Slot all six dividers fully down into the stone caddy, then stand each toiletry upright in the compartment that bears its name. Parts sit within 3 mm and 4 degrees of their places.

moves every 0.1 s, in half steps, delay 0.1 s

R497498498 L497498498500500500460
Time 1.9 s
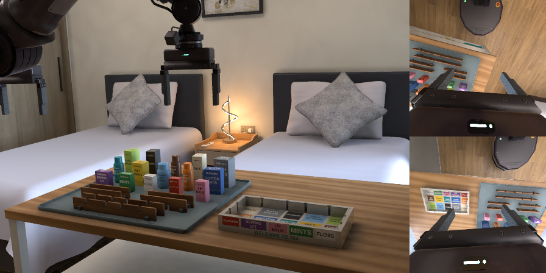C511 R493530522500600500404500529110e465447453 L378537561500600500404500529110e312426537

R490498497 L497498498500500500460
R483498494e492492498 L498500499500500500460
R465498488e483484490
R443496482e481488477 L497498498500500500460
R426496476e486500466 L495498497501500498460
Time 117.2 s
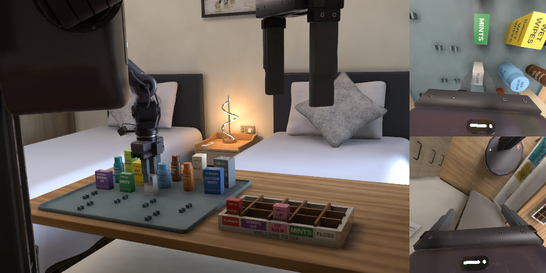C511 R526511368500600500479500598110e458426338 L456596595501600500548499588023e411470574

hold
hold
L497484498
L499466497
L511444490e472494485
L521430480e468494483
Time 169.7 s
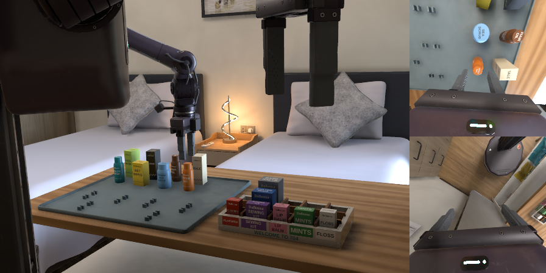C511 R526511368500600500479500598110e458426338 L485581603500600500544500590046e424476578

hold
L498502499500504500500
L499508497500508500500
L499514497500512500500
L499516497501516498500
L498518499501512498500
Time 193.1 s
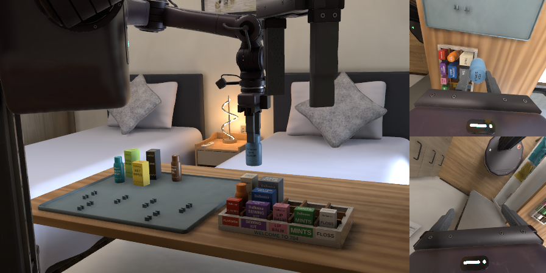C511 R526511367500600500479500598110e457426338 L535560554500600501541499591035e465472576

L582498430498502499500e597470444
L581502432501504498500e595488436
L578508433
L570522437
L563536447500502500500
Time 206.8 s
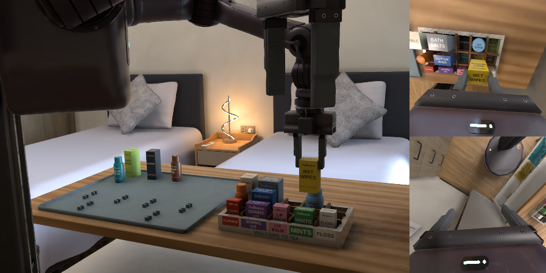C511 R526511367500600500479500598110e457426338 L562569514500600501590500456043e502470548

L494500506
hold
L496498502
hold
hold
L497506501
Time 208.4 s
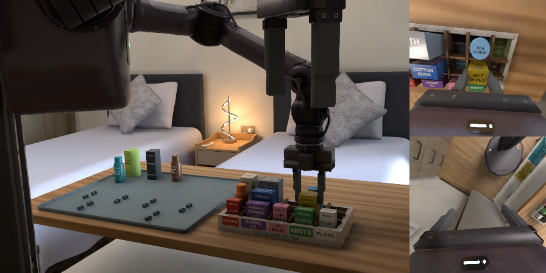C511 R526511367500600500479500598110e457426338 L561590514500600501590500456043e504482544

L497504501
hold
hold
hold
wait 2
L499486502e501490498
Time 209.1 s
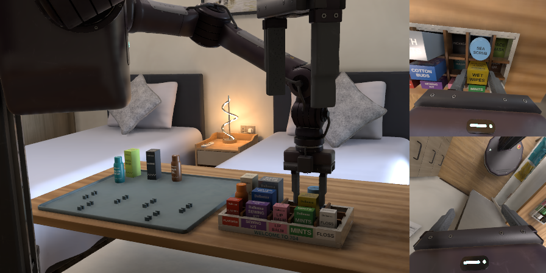C511 R526511367500600500479500598110e457426338 L561591514500600501590500456050e504483544

L498470503e501480503
L495454504e498470508
L490446508500498500496
L477458526500490500500
L461474549500484500500
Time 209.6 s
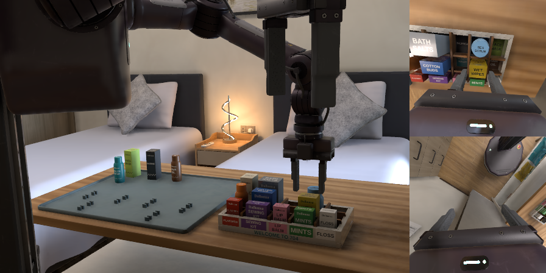C511 R526511367500600500479500598110e457426338 L561582515500600501590500456050e503477546

L447486568497476501500
L440496580497470501500
L435500585500466500500
L433500584500466500500
L434500582500468500500
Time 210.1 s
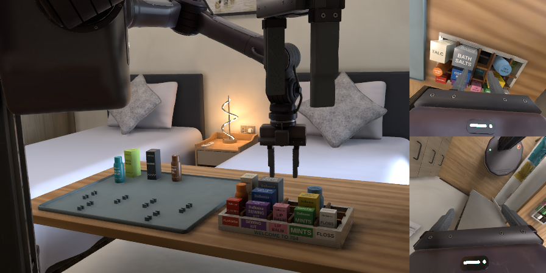C511 R526511367500600500479500598110e457426338 L545579536500600500598500483046e484475567

L436500583500468500500e432494543
L434500582499466502500
L436498583500466500500
L435500585500468500500
L436500583500468500500
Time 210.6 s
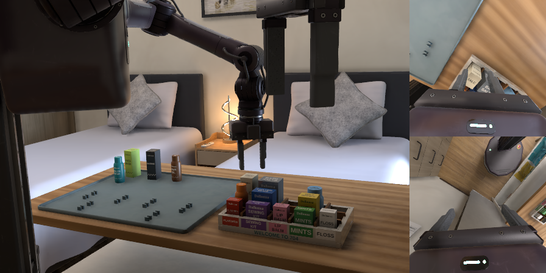C511 R526511367500600500479500598110e457425338 L530579557500600500599500511046e466474576

L434500582500468500500
L435500580500468500500
L437498581500466500500
L437498581502466501500
L437500581502468501500
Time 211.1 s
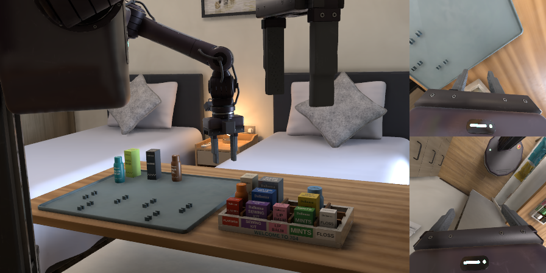C511 R526511368500600500479500598110e457425338 L510579582501600500589500545046e443475580

L437500581500468500500
L437498581500468500500
L434498582500466500500
L435498580500466500500
L437498581500468500500
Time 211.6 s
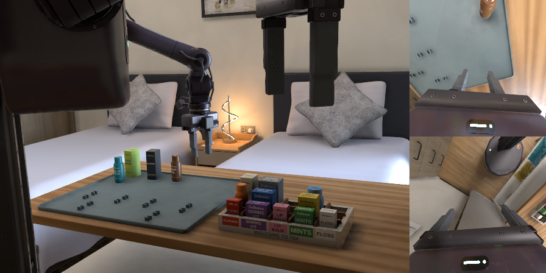C511 R526511368500600500479500598110e458425338 L493579605500600500571500571046e431476580

L438500579500468500500
L440500576500468500500
L448500567502474501500
L455502555502478501500
L468506537500486500500
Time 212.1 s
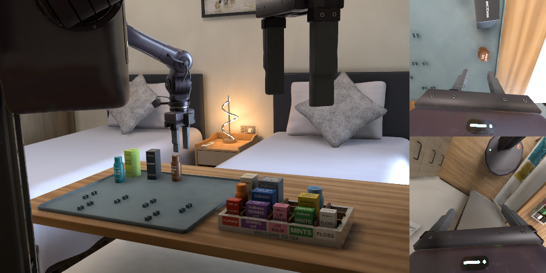C511 R526511368500600500479500598110e458425338 L477580626500600500548500588046e431476580

L479508523500494500500
L491504511
L497500501
hold
hold
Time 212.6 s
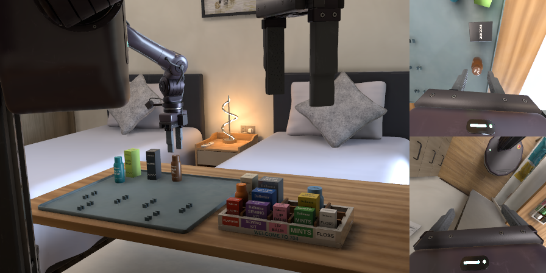C511 R526511368500600500479500598110e458425338 L474581631500600499544501590046e432477580

hold
hold
L499498495
hold
L499496495
hold
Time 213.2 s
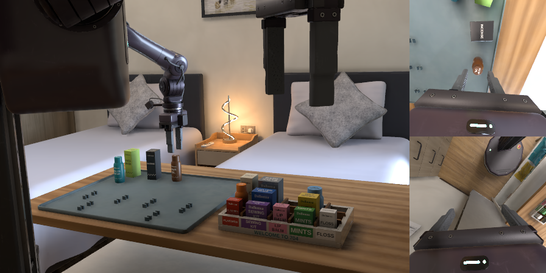C511 R526511368500600500479500598110e458425338 L474581631500600499544500590046e432477580

hold
hold
L499504497500502500500
L499510497502506501500
L498512499503512499500
L498514499501516498500
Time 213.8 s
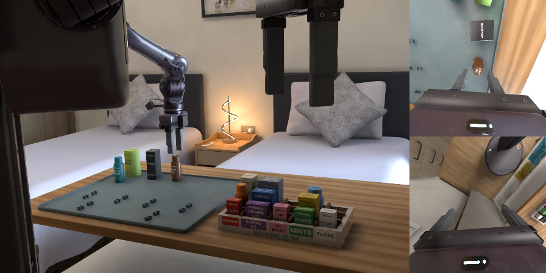C511 R526511368500600500479500598110e458425338 L474583630500600500547500588046e432477580

L498516496500514500500
L499518497
L499518497
L499514497500502500477
L498508499
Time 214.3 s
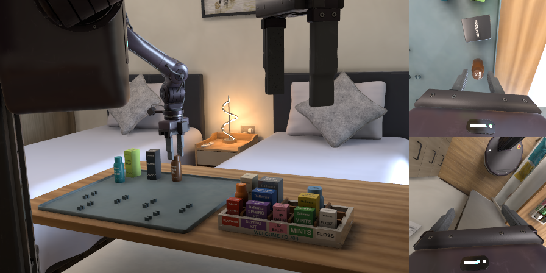C511 R526511368500600500479500598110e458425338 L474588630500600500554500584046e435478580

L498506499
hold
L498498496
hold
hold
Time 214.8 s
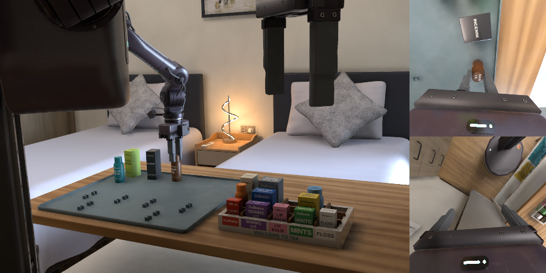C511 R526511368500600500479500598110e458425338 L474590630500600500554500584025e436478580

hold
L499496497501500498497
hold
hold
hold
L498484499
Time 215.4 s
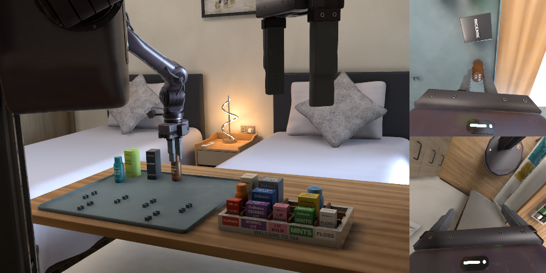C511 R526511368500600500479500598110e458425338 L474589630501600500554499584025e435478580

L498466499
L498438496
L499414495
L504408489
L512414479499498502500
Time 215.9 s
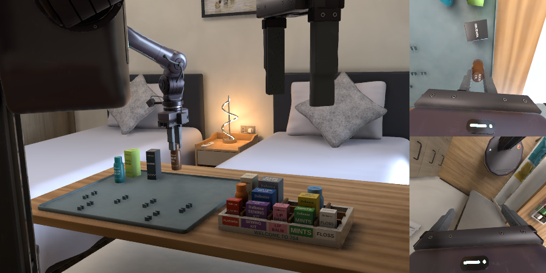C511 R526511368500600500479500598110e458425338 L474574630501600501554499584025e427475579

L526430464
L539444451
L551462435500498500500
L559476426
L563486419500498500500
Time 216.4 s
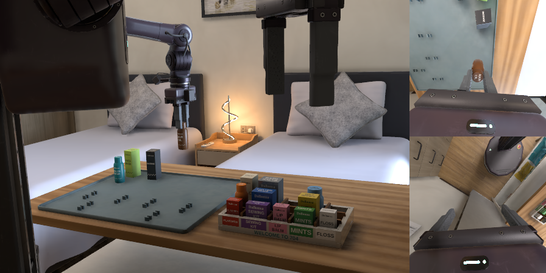C511 R526511368500600500479500598110e458425338 L484559617500600500553499585025e425474578

L565494415500498500500
L565498415500498500500
L565498415
L567498416500498500500
L566498418
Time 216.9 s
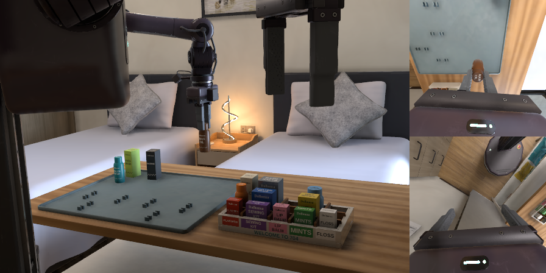C511 R526511368500600500479500598110e458425338 L503558595500600501552499586025e435474580

Re504500500 L564498417498498499500e562492502
L564498417498496499500
L566494418
L565498415500498500500
Re503500499 L567498416e584480485
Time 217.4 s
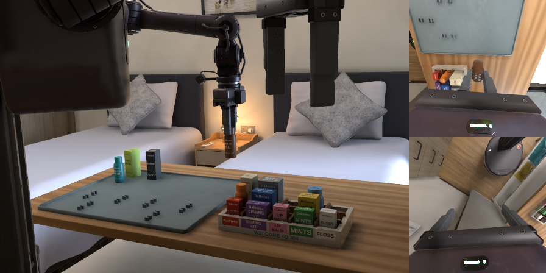C511 R526511368500600500479500598110e458425338 L522558572500600501549499587025e453473579

L567498416498498499500e586462477
L566496418e589462469
L563498419500498500500e588468462
L563498419e587482457
L563498419500498500500e582498454
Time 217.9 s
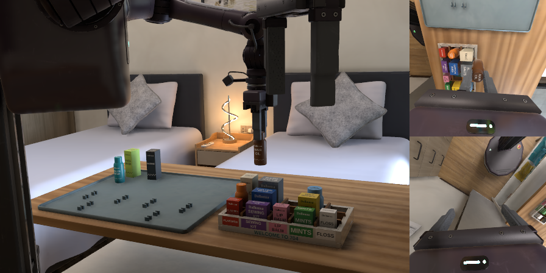C511 R526511367500600500479500598110e457426338 L541558549500600501548499588025e477465570

L564498417e581502446
L564498417500498500500e580492436
L566498418501496498500e576484429
L565498420e572496424
L565498420498498499500e567510419
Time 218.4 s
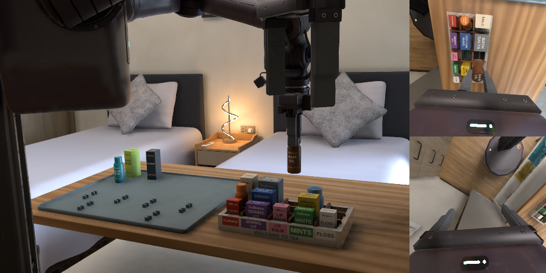C511 R526511367500600500479500598110e457426338 L557558529500600501546499589025e494463557

L560504424498498499500e557512420
L549516438
L535528453
L520532475
L505528491
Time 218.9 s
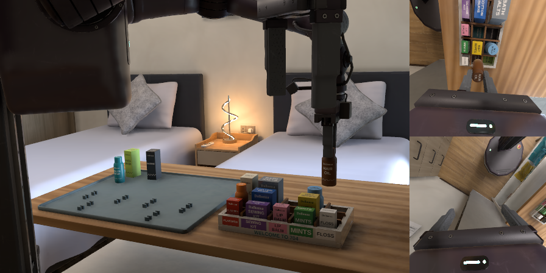C511 R526511367500600500479500598110e457426338 L574563509500600501545499590025e509468535

L500516500
hold
L496498502
hold
L497498501
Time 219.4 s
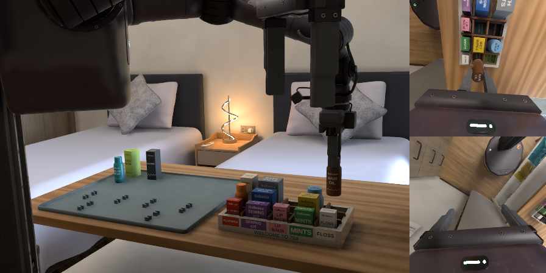C511 R526511367500600500479500598110e457426338 L574566508500600501544499590025e510470535

L497506501
L497520501
L496538502
L493554503
L495562501
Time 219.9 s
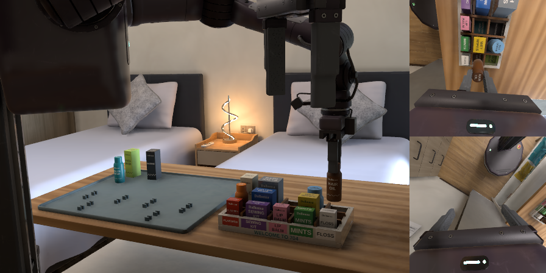C511 R526511367500600500479500598110e457426338 L574572508500600501544499590025e510475533

L496560502
L497546501
L496532502
L496520502
L496512502500498500511
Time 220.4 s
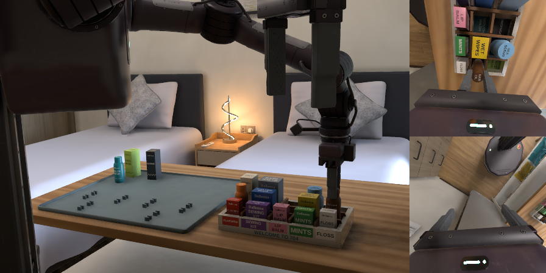C511 R526511367500600500479500598110e457426338 L574586508500600501544499590025e511482530

L496506500
L497504501
hold
hold
hold
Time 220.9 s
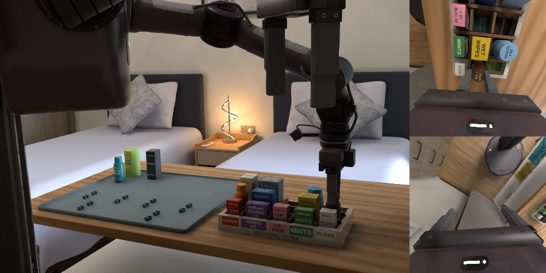C511 R526511367500600500479500598110e457426338 L574588508500600501544499590035e511483529

hold
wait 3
L494498506
hold
hold
hold
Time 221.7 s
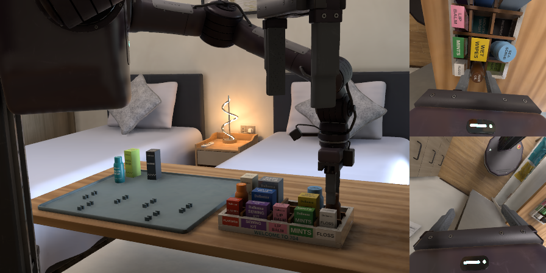C511 R526511367500600500479500598110e457426338 L574588509500600501544499590036e511483530

L497486501
L496470500
L495462501e499472506
L491462506500500500510
L476470521
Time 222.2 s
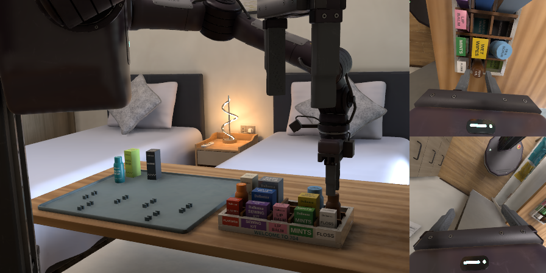C511 R526511367500600500479500598110e457426338 L573580509500600501544499590036e510478533

L455482536
L435492554
L421498565
L416500569
L415498568e438484575
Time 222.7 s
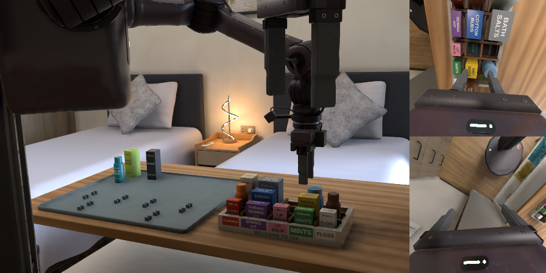C511 R526511367500600500479500598110e457426338 L556578524500600501544499590046e498474554

L416500566e436486564
L418500567e432490559
L418500567
L416500569
L415502568
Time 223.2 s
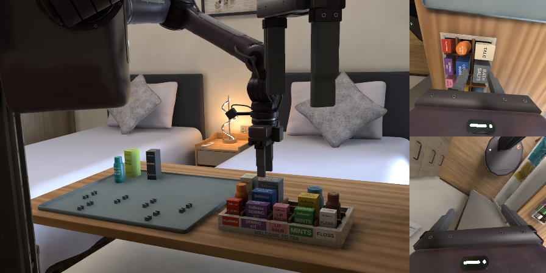C511 R526511367500600500479500598110e457425338 L536578540500600501544499590046e481471568

L416500566e407512542
L418498567
L416500569500500500500
L418500567
L417500564
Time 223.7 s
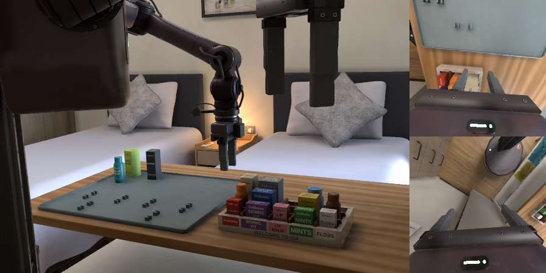C511 R526511367500600500479500598110e457426338 L513579559500600500544499590046e454473579

L417500564
L418500567500500500500
L418498567
L418500567
L418500567
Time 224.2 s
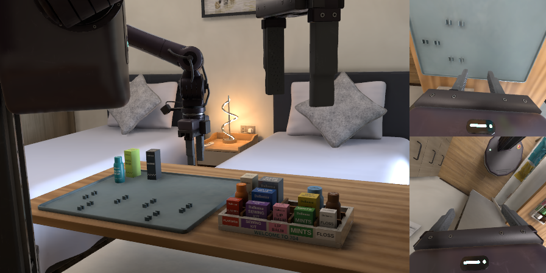C511 R526511368500600500479500598110e458425338 L488579580500600500544500590046e422477578

L419500565
L417500564
L417498564
L419498565
L419500565
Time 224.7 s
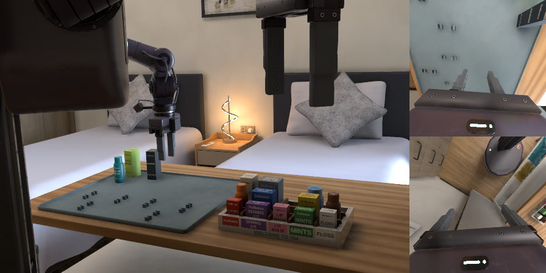C511 R526511368500600500479500598110e458425338 L465579598500600500544500590046e405477571

L418500567e469502481
L417500564
L419500565
L419498565
L418498563
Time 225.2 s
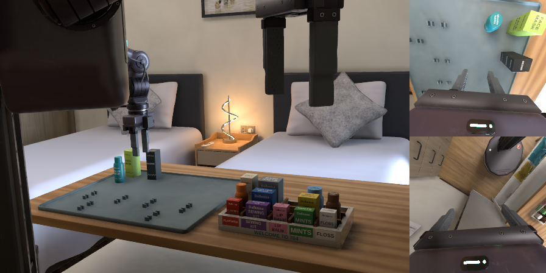C511 R526511368500600500479500598110e458425338 L443579617501600500544500590046e399476568

L421498562e505498503
L432500555e510504506
L444502543
L461506530
L473510518
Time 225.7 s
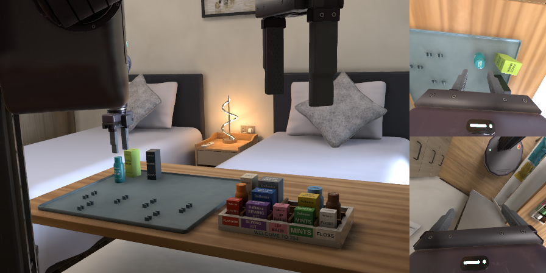C511 R526511368500600500479500598110e458425338 L426580631500600500544500590046e402476569

L486506508
hold
hold
hold
hold
L499498497
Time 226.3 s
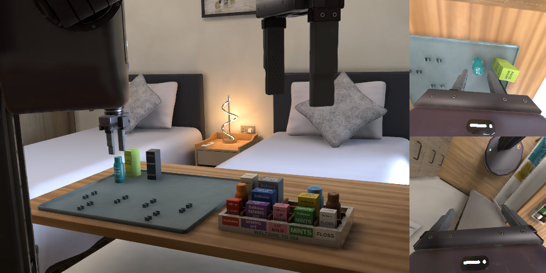C511 R526511368500600500479500598110e458425338 L424581633500600500544500590046e403476570

L501498494
hold
hold
hold
L499506497500496500500
L499514497500492500500
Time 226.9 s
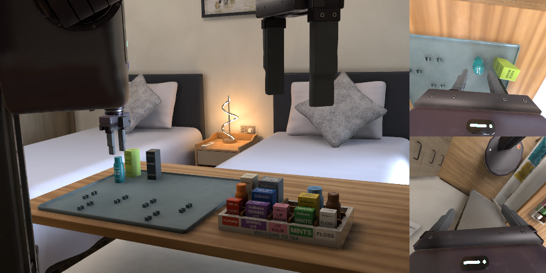C511 R526511368500600500479500598110e458425338 L424581632500600500543500590046e403476570

L501520498500490500500
L499524497500490500500
L498522499
L497518498500498500477
L498512496500500500500
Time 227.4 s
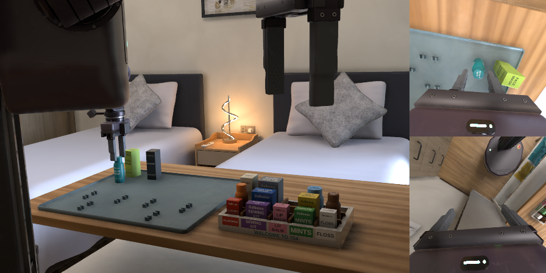C511 R526511368500600500479500598110e458425338 L425588632500600500537500593046e406478572

L499506497
hold
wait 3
L499498497500500500497
hold
hold
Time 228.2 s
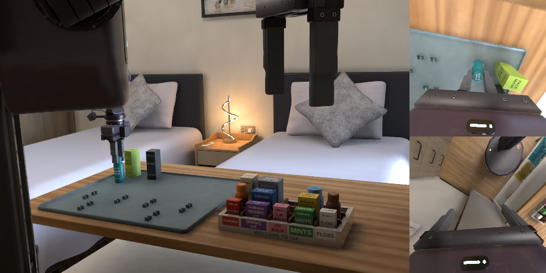C511 R526511368500600500479500598110e458425338 L425589632500600500537500593025e407478572

hold
L498484499
L498464499
L498436496
L500414493e465484481
L508410486e466482482
